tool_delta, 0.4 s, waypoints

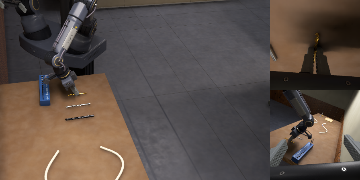R -554 848 1798, 58 7 -81, -73 -40 -56, 110. L -213 1143 1515, 42 90 13, -29 0 96, 5. Camera 1158, 4 59 81, 100 -7 0

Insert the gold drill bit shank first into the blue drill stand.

R500500500 L491504467519506484495
